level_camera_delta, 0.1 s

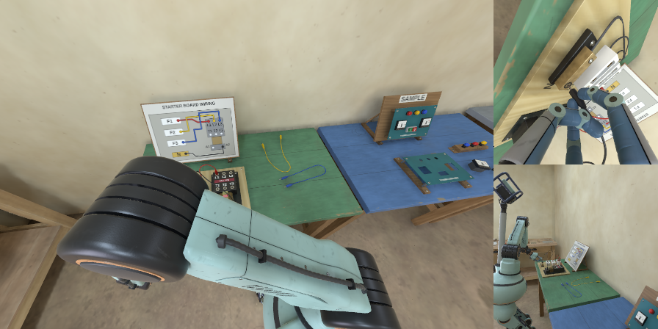R -281 645 224, -8 66 75, -27 -73 62, 18, tips 0 28 103, 12 5 145, -9 0 143. Base. Head -20 53. Camera 718, 0 80 60, 100 0 0

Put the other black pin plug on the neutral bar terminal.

R500503500500500502485t500500500i485496492m512501494 B500500500
